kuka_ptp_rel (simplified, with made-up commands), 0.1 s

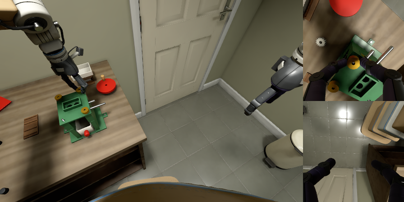R joints 149 53 -127 137 -76 31 56, 270 -336 256, 0 0 -100, -35 94 0, 69, tips 0 -43 146, 0 42 147. L joints 114 11 -135 72 -58 34 -151, 488 228 159, 0 0 -100, -53 -85 0, 21, tips 0 19 146, 0 -18 147. Torso joints 591. Base. Camera 91 -11 571, 59 -7 -80, -13 -99 0

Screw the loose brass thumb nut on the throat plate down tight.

R: GRIP(68.5)
L: PTP_REL {A1 -1.01, A2 0.53, A3 2.41, A4 -0.83, A5 -2.52, A6 -1.33, A7 9.33}
L: GRIP(26.2)
